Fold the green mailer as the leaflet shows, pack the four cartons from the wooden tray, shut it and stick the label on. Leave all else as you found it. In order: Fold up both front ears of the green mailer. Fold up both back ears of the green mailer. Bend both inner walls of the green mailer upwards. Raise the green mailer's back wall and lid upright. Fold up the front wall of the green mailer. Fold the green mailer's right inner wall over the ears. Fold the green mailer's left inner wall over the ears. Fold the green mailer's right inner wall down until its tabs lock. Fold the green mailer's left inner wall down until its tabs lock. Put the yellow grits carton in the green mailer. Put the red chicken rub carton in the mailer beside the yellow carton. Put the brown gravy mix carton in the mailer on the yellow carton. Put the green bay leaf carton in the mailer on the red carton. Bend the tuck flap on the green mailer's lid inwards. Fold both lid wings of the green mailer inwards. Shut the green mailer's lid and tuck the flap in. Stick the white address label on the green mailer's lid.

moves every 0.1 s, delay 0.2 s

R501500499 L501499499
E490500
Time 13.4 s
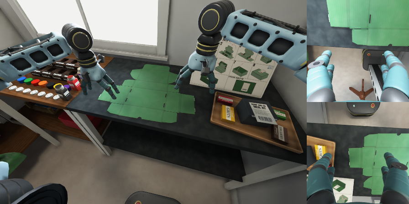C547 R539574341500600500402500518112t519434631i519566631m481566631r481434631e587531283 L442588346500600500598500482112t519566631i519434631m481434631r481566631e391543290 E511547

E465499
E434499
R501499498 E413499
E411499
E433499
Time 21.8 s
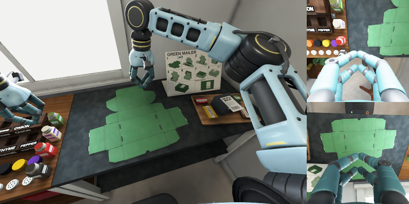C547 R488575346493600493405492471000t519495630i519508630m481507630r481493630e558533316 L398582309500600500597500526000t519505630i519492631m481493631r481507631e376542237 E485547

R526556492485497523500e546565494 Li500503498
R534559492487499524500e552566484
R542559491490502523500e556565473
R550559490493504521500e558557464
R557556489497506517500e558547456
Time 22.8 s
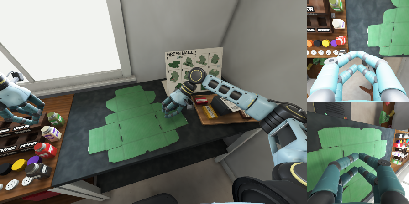C547 R518617339446580475423441478000t519495630i519508631m481507630r481493630e598575299 L398582309500600500597500526000t519505630i519492630m481493630r481507630e376542237 E485547

R541520483506500497500e524490471
R532514486505499496500e518490478
R521509490i500497498
R512505494502499498500
hold
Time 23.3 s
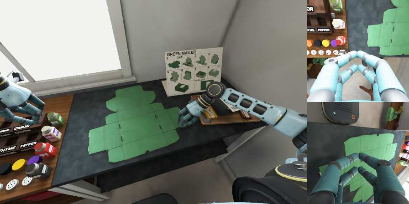C547 R535627333447583482421444475000t519495630i519508631m481507630r481493630e611573284 L398582310500600500597500526000t519505630i519492630m481493631r481507631e376542238 E485547

R502500498
hold
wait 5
R499500499
Ri500496499 Lm500504498r500496498
hold
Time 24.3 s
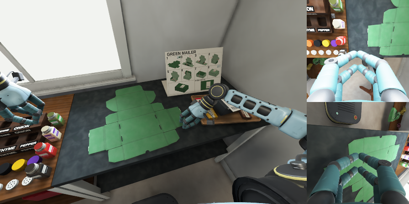C547 R538628332448584483421445474000t519495630i519509630m481507630r481493630e613571282 L398582310500600500597500526000t519505630i519492630m481493631r481507631e376542238 E485547

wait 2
L501501499500502500500
L503504500500507499500
L507510501501514498500
L511516501501523496500e499511502
L516523502502532495500e499516504
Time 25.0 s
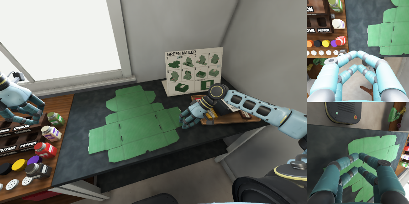C547 R537628332448584483421445474000t519495630i519508631m481507630r481493630e613572282 L398583310500600500597500524000t519505630i519492630m481494630r481506630e376542238 E485547

L520528502504540494500m500503499r500497499e499520504
L524533501505548493500e499522503
L528537500508555491500i500504499e498526500
Re499503501 L531539498510560490500e499529498
L533540496513564490500e499532494
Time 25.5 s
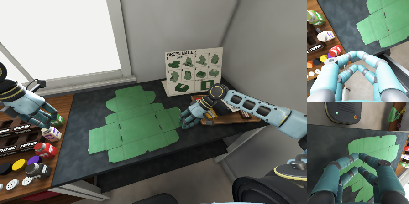C547 R537628332448584483421445474000t519495630i519508631m481507630r481493630e613572282 L404592311507600501598493480000t519505630i519492630m481493630r481507630e375548239 E485547

L534540493516567490500e500533493
L535540491519569490500e501533491
L535538489522569490500e501532487
L533535487524567491500e502531485
L531531486527564492500e502528482
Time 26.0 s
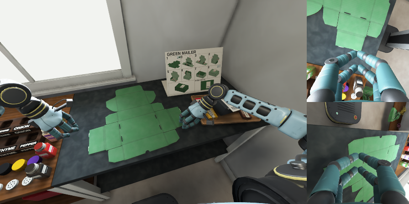C547 R537628332448584483421445474000t519495630i519508631m481507630r481493630e613572282 L418608310523597505545494411000t519505630i519492631m481493630r481507630e375560237 E485547

L529528485528561493500e503527481
L526524485529557494500e503524480
L523521485529552496500e503521479
L520518486528546497500e504519481
R500499499 L517514487525540499500e503514483
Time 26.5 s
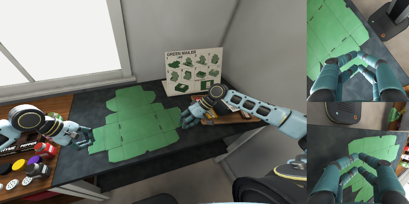C547 R537628332448584483421445474000t519495630i519508631m481507630r481493630e613572282 L431621305540591511461528412000t519505630i519492631m481493630r481507630e376571230 E485547

L514511488522534499500e503511485
L511509490519527500500e502508487
L508506492515520500500e502506490
L505504494510513500500e501504493
L503501497506508500500
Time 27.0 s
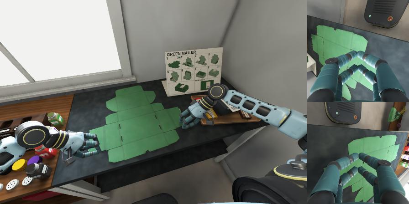C547 R537628332448584483421445474000t519495630i519508631m481507630r481493630e613572282 L438627301550585516425552459000t519505630i519492631m481493630r481507630e377577223 E485547

L501501498m500504498
Lr500496498
L500500499500500500500
Rt500501499 Lm500504499
Lr500496499
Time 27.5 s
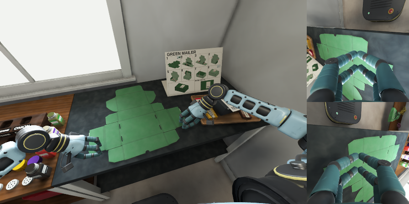C547 R537628332448584483421445474000t519495630i519508631m481507630r481493630e613572282 L439628299552584517420555474000t519505630i519492631m481494630r481506630e377578221 E485547

R499506499 L501506500
R497523500500499501500 L502523501500500499500
R495539501499499502500 L504539503501499498500
R495547501 L504548503501499497500
R496546501499500502500 L503546503
R497540499 L502540501
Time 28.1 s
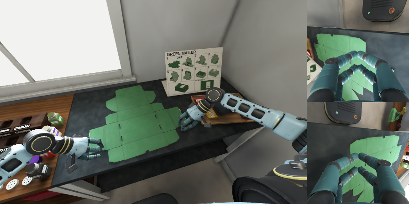C547 R536635333447583482422444473000t519495630i519508630m481507630r481493630e611575283 L440635300553583518421556473000t519505630i519492631m481494631r481507631e378580222 E485547

R497531498 L503531500t500499499
R495519497 L506519500i500503498m500503498
R492509496 L508509502
R489503496t500502500 L511503502r500498498
R488501495t500509496i500486493m500486493r500512494 L511501502t500492497i500514494m500515493r500489494
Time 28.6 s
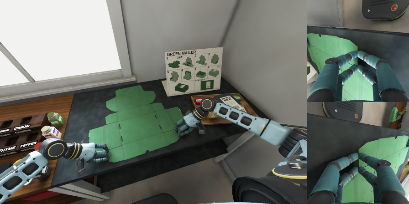C547 R535649333446582481422443474000t519495630i519508630m481507630r481494630e607583283 L441649301554582518422557473000t519505630i519492630m481492631r481505630e382587222 E485547

R490498494t500517490i500473483m500473483r500525485 L507498500t500483491i500527484m500528483r500476485
R489496488500501500500t500523487i500469479m500469479r500529480 L504496495500501499500t500476485i500533476m500534475r500469477
R486497477500502501500t500520490i500476485m500475485r500524485 L499496487500502499500t500479488i500527482m500528481r500473482
R482497465500503502500t500517493i500482490m500481490r500519490 L494496478t500482491i500522487m500522486r500478487
R481498458500503502500t500514495i500488494m500487494r500514494 L491497472501503499500t500486494i500516492m500517491r500483492
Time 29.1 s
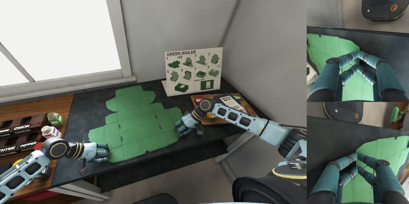C547 R533648331447583482421444474000t519494630i519504629m481504629r481494629e607583283 L442648301553583518422556474000t519505630i519495629m481495630r481505629e382588223 E485547

R480499456500503502500t500511497i500494498m500493497r500508497 L490498470t500489497i500510496m500511495r500489496
R481499459500503502500t500510497i500495498m500495497r500507497 L491499472500503498500t500491498i500506498m500506498r500493498
R482498465499503502500r500508497 L493497477500502498500
R485493475m500494497 L498492485
R487486484 L504486492m500506497
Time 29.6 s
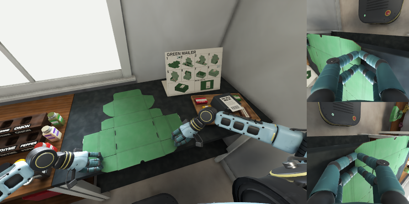C547 R528648317447583485420444476000t518492632i519505630m481505630r481493631e612579279 L437648291554583516421556477000t518507632i519495630m481495630r481507631e378580216 E485547

R487478489 L510478498
R483474491 L516474501
R476472490 L524471504r500490495
R468473489 L532473507
R460478487 L540478509t500489496
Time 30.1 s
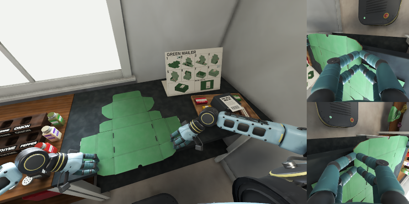C547 R524641313447583485420445477000t518490633i519503629m481504630r481491631e614575278 L436640288553583515420555477000t518509633i519496630m481496630r481509632e376574213 E485547

R454486485t500511496i500494498m500493497r500510496 L545486511t500490496i500506497m500507497r500490496
R501502502500500500500i500491496m500491496r500509496 L498502501500500500500t501493497i500510495m500509496r500489495
Rt500506497i500487494m500487494r500507496 Lt501495498i500515494m500510495r500488494
Rt501506497i500484493m500485493r500508496 Li500517493m500511495r500487494
Ri500484493m500484493r500510495 Lt500494497i500518492m500512494r500486493
